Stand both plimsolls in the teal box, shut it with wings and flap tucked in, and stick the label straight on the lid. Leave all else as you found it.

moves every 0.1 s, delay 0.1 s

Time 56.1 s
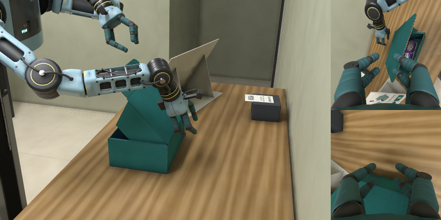C523 R519624512541586529490536407040t519472631i519528631m481528631r481472631e420577486 L469568545556571457420560495028t518522631i519478631m481478631r481522631e444557639

L474523472505515485500
L478523477504513485500
L484520483503510488500
L490512490
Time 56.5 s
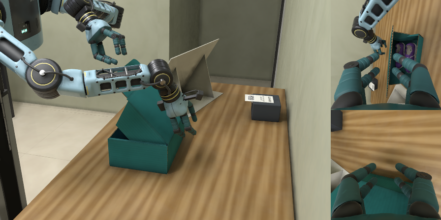C523 R519625512541587529490536407040t519472631i519528631m481528631r481472631e420577486 L460576535560564452433573512028t518522631i519478631m481478631r481522631e444559633

L495505496500503497500
hold
hold
hold
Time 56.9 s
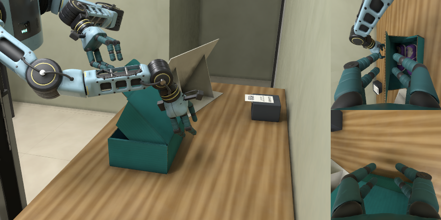C523 R519625512541587529490536407040t519472631i519528631m481528631r481472631e420577486 L458579532562560449438577516028t518522631i519478631m481478631r481522631e444561632

hold
hold
L500499500
R499499500
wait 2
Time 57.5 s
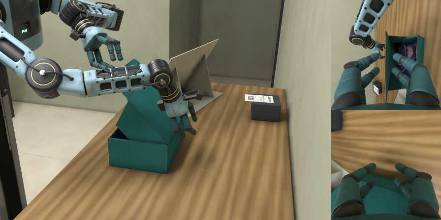C523 R519625512541587529490536407040t519472631i519528631m481528631r481472631e420577486 L458579532561560449438577516028t518522631i519478631m481478631r481522631e444561632

L499500501
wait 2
R498508501 L502501500500500499500
R497517502501499500500 L504502499499500498500
R496523502 L506504499499500497500
R496523502 L507505499499500496500
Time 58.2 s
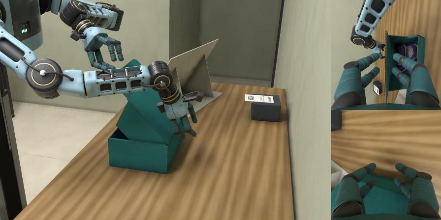C523 R519626512541587529490536407040t519472631i519528631m481528631r481472631e420578486 L459579532562560449438577516028t518522631i519478631m481478631r481522631e444561632

R496518502 L508508499499500495500
R495513502 L509509498498500493500
R495508502500500500500 L509511498498500492500e498504504
R495504502 L509512498498500492500e498504504
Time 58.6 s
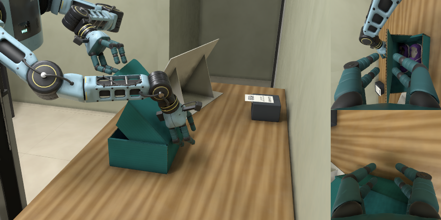C523 R518633513540586531491537408040t519472631i519528631m481528631r481472631e419579488 L462581531564556448442580515028t518522631i519478631m481478631r481522631e443562633

R495503501 L509513498498500492500
R495502501 L509512498498500493500
L506508499
L503504500499500497500
